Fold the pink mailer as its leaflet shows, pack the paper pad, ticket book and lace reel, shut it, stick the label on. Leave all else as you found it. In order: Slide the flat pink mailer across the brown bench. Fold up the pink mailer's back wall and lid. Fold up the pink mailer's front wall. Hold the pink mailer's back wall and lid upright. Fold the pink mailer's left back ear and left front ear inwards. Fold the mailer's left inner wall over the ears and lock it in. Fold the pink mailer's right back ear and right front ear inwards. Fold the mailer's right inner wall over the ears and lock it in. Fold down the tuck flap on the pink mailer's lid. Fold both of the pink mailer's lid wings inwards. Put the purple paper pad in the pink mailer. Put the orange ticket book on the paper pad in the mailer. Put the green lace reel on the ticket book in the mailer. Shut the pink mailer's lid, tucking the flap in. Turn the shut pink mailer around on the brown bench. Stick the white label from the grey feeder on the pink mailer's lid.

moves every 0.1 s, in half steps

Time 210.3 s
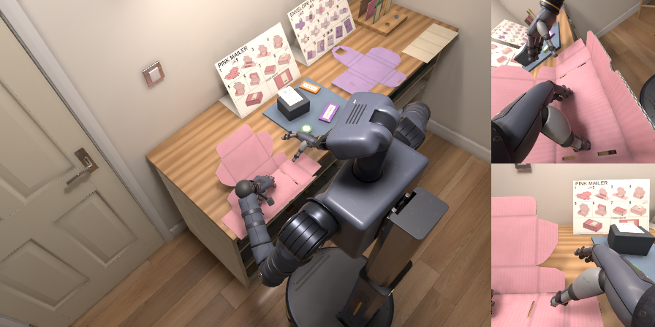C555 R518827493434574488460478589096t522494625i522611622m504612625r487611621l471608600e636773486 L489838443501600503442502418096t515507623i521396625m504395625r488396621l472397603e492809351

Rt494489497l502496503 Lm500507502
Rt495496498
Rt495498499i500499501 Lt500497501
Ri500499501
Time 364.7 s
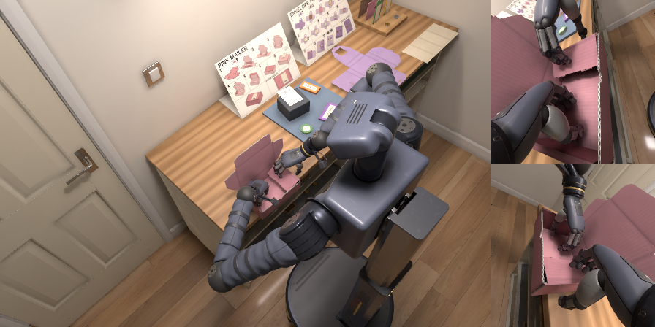C555 R512827461483599497404483478061t515504624i521577625m504583626r487580621l473585610e598740508 L485838440500600501467501406042t514481624i521422625m504424625r487423621l473421609e454784341

R500508507501478484500i500495500
Ri500495500
Rt500501500i499500500m500499500
Rt500509500i500497499m500497499r500499500 Lm500501500
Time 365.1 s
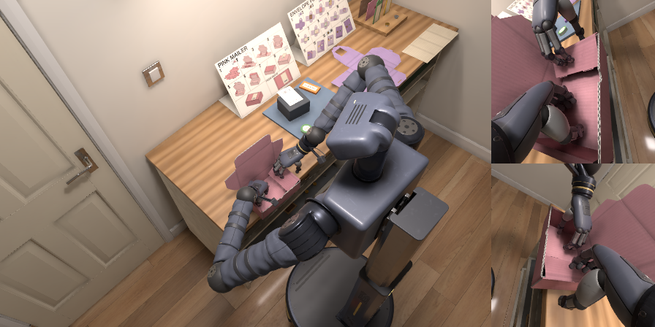C555 R513827462490599497406489469059t515504624i521574626m504583626r487581622l472590609e591732508 L485838440500600501466501406042t514481623i521422625m504424625r487423621l473421609e454784341

Lt501497501i500504500
hold
Rt500502500 Lt502498501
hold
Lt502499500i500503500m500499500
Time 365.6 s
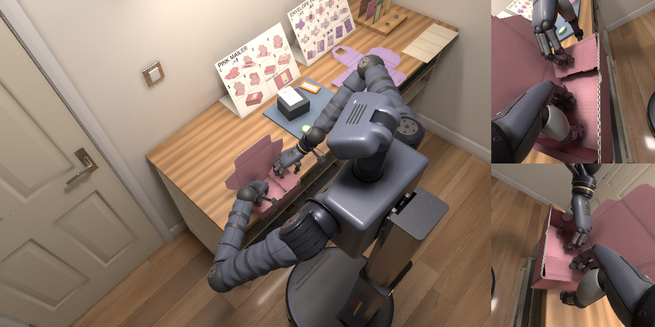C555 R513827462490599497406489469050t515512624i521573625m504582625r487581622l472590609e591732508 L485838440500600501466501406042t514480624i521422625m504425625r487423621l473421609e454784341

Lt502500500
hold
hold
Lt502499501
hold
Lt502498501
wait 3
Lt502499500
Lt502500500
hold
hold
Lt502498501
hold
hold
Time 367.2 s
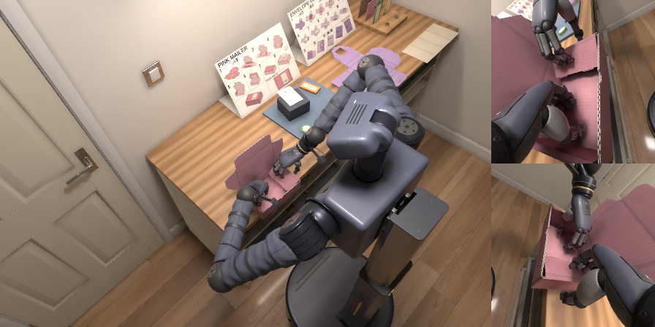C555 R513827462490599497406489469050t515512624i521573625m504581625r487581622l472590609e591732508 L485838440500600501466501406042t513480624i521422625m504424625r487423621l473421609e454784341

hold
Lt502499500
Lt502500500
hold
Lt502499501
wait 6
Lt502500500
hold
hold
Lt502499501
hold
hold
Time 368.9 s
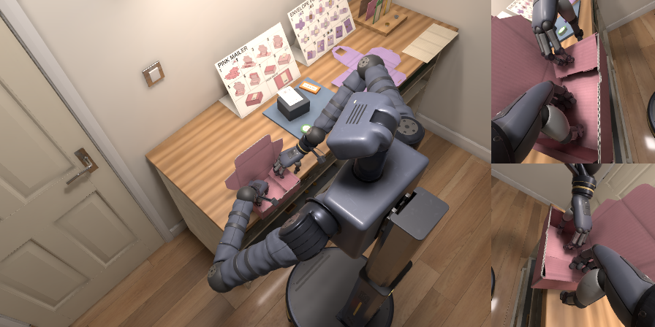C555 R513827462490599497406489469050t515512624i521573625m504581625r487581622l472590609e591732508 L485838440500600501466501406042t513481624i521422625m504424625r487423621l473421609e454784341

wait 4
Lt502500500
hold
R497506500502494497500
R493506503504480491500
R492508504506474487500r500499500 Lt502499501
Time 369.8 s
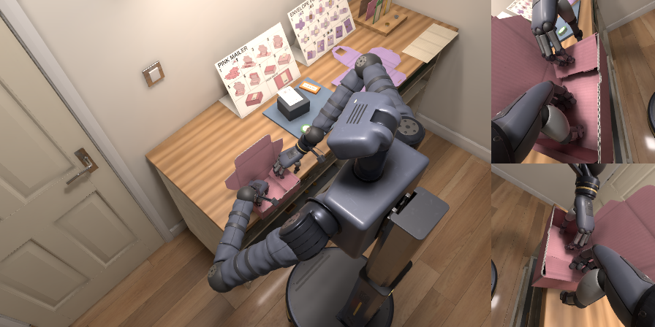C555 R513828462492600498408492462049t515512624i521572625m504580625r487581622l472590609e586728508 L485838440500600501466501406043t513481623i520423625m504424625r487423621l473421609e454784341

R492506504506480487500i500498500r500499500
R495506504504486491500
R496506502503488492500r500499499
R498506503503488492500e469482488
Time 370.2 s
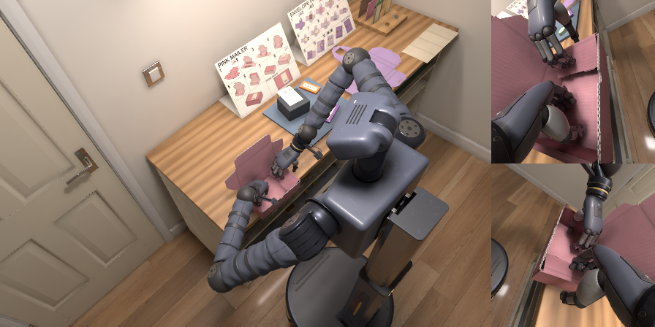C555 R512828463499600501413500450049t515512624i521571625m504580625r487580622l472590609e575719505 L485838440500600501466501406042t513481624i520422625m504424625r487423621l473421609e454784341

R496506502503490492500r500499500
R496506502503490495500e483494493
R496506502503490495500t500505500i500494500m500496500e488500496
R498506503503490495500r500499500e492502497
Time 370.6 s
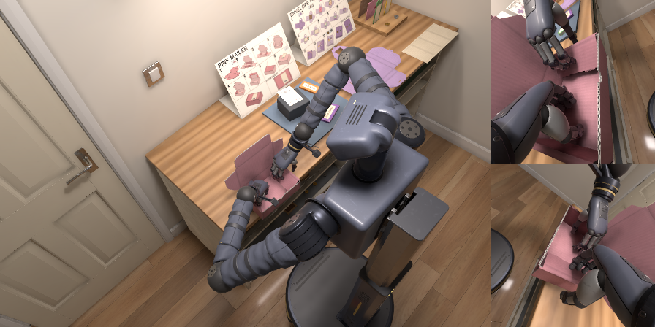C555 R512828463503600503417504444047t515513625i521571625m504579625r487579622l472590609e571717503 L485838440500600501466501406042t513480624i520422625m504424625r487423621l473421609e454784341

R498506503503492495500i500494500m500496501e492502497
R499506502502492494500m500498500e492502497 Lt502500500
R497504500502490494500t500504499i500493499m500496500r500499500e496506499
R497506500502490494500t500504499i499493499m500496500
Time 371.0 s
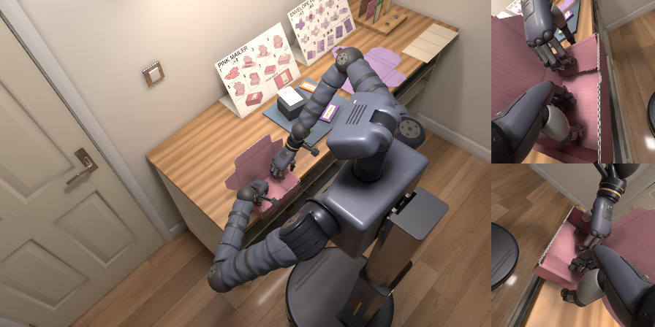C555 R511828463505600506421508439038t515518624i521568625m504574625r487578622l472590609e569717502 L485838440500600501466501406042t513481623i520422625m504424625r487423621l473421609e454784341

R500506503502492494500t500504499i499493499m500496500 Lt502499501
R503508507t500503500i500493499m500497500r500499500
R503508507e516522509
R501510508e522526510
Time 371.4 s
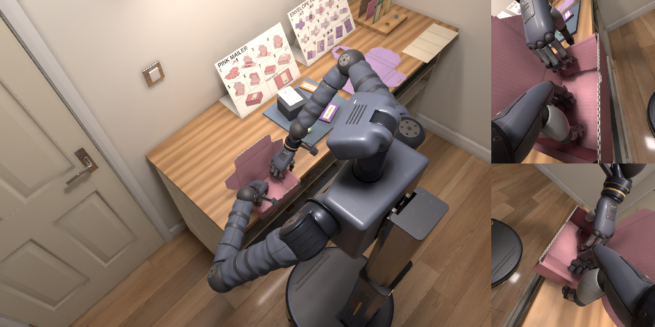C555 R511829463507599507424510436031t516522624i521565626m504570625r487577622l472590609e572721504 L485838439500600501466501406042t514480624i521422625m504424625r487423621l473421609e454784341

R503510509r500499500e517522507
R503510509e515520506
R500510510r500499500e515520506
R501510508r500499500e515520506 Lt502500500
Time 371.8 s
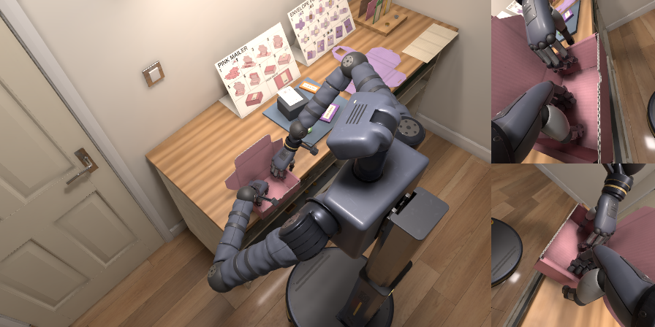C555 R511830464507599507424510436030t516522624i522564625m504570625r487576622l472590609e575725505 L485838440500600501466501406042t513480624i520422625m504424625r487423621l473421609e454784341

R503510507e514520505
R503508507r500499500e518520505 Lt502501500
R505510506 Lt502499501
R505510506r500499500
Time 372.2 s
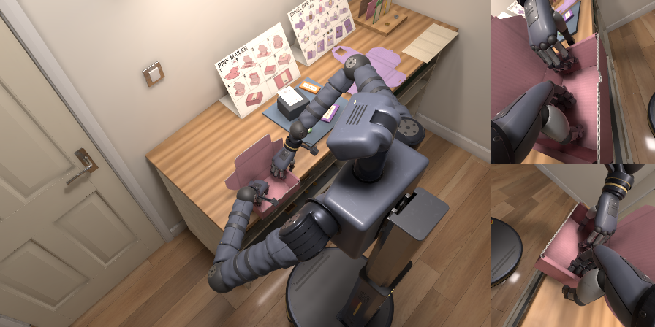C555 R512831465507600507424510436029t516522624i522564625m504570625r487575622l472590609e578729506 L485838440500600502466502406042t513481623i520422625m504424625r487423621l473421609e454784341

R506512509r500499500e514518505
R506514509e519526504
Rr500499500e515522503
R507514507
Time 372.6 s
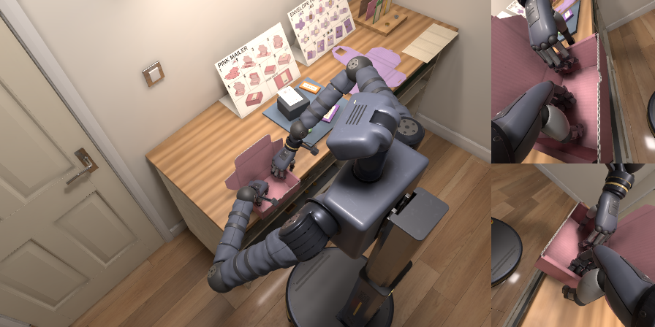C555 R512831465507600507424509436030t516522624i522565625m504570625r487574622l472590609e580732507 L485838439500600501466501406042t514480624i521422626m504424625r487423621l473421609e454784341

R507514507r500499500e513520502 Lt502501500
R506514509e518524503
R508514510r500499500e512522501 Li500502500
R509514509e507514500 Lt502499501i500503500
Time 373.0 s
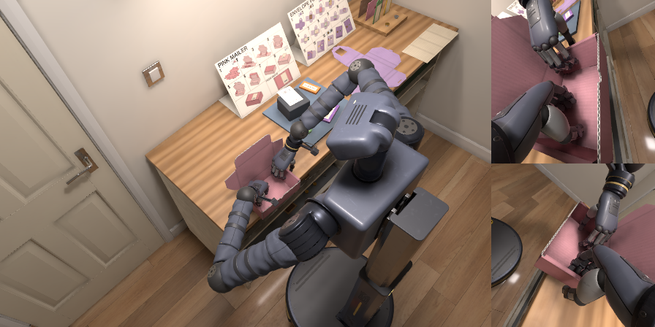C555 R512832465507600506424509436031t516522624i522566625m504570625r488573622l472590609e583735507 L485838440500600502466502406042t513481623i520422625m504424625r487423621l473421609e454784341

Rr500499500
Lm500501500
Rr500499500
hold
Rr500499500
Lt502501501m500499500
Rr500499500 Li500503500
hold
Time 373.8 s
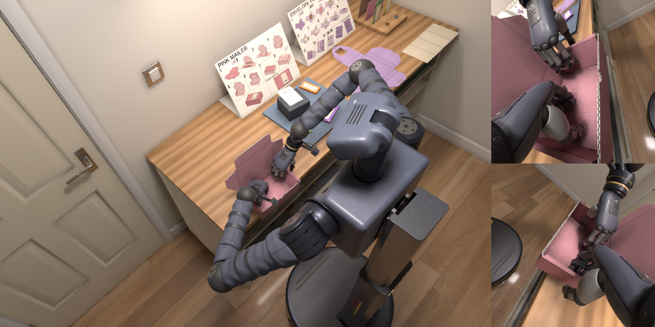C555 R512832465506600507424509436031t516522624i522567626m504570625r488570622l472590609e583735507 L485838439500600501466501406042t514480624i520422626m504424625r487423621l473421609e454784341

Rr500499500
Lt502502500i501502500
Rr500499500
hold
Lt501500501i500502500
Rr500499500 Lt501498501i500503500
Lm500501500
Li500504500
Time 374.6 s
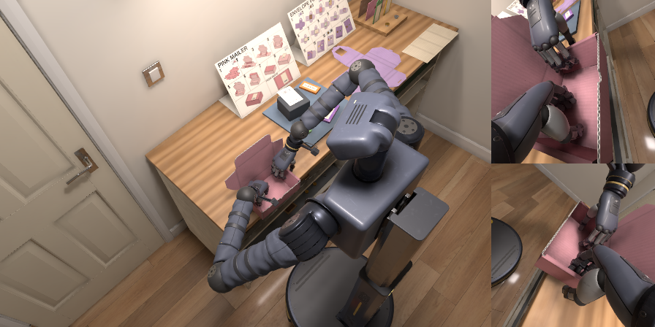C555 R512832465507600507424509436031t516522624i522567626m504570625r488569622l472590609e583735507 L485838439500600501466501406042t514480624i521422625m504424625r487423621l473421609e454784341

R504516505r500499500
R502518501e503518500
Lt502500501i500503500m500499500
Lt502501501
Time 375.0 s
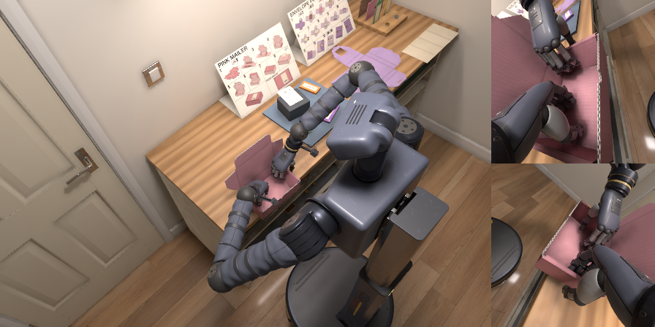C555 R511833465507600507424509436030t516522624i521566625m504570625r488568621l472590609e583737507 L485838439500600501466501406042t513480624i520422625m504424625r487423621l473421609e454784341

hold
Rr500499500
hold
Li501502500
hold
Lt502502500
Li500502500
hold
Lt501499501i500502500
Lt501498501i500503500m500501500
hold
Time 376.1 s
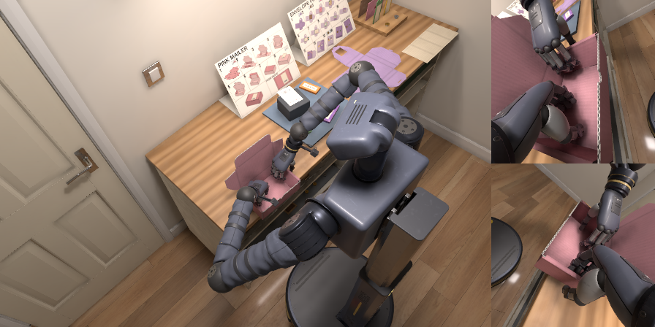C555 R511833465507600507424509436030t516522624i521566625m504570625r488567621l472590609e583737507 L485838439500600501466501406042t514480624i521422625m504424625r487423621l473421609e454784341

R504510505
R502510501
Lt502500500
Li500503500m500499500
Lt502501501i500502500
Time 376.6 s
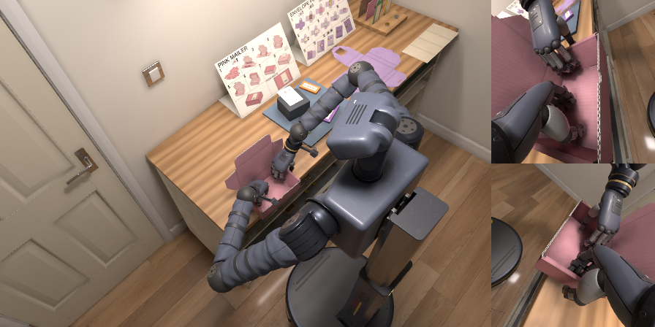C555 R511833464507600507424510436030t516522624i521564625m504570625r488567621l472590609e583737507 L485838440500600501466501406042t514481623i521422625m504424625r487423621l473421609e454784341

hold
Lt502499501i500502500
Li500503500m500501500
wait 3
Lm500499500
Lt502500500
Lt502501501i500502500
hold
Lt502499501i500503500
R502508501 Lm500501500
